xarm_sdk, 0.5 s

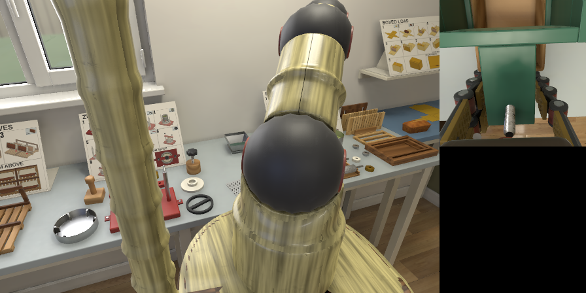R 623 -386 47, 0 0 -100, 9 -100 0, 46. Base. Camera -240 148 690, 86 -17 -48, -22 -98 -4
arm.set_servo_cartesian([623.0, -386.3, 47.1, -179.8, -0.1, 5.2])
arm.set_gripper_position(297)
base.move(0.0, 0.0, 0.0)

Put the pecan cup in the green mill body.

arm.set_servo_cartesian([656.8, -383.1, 48.2, -179.9, -0.2, 5.2])
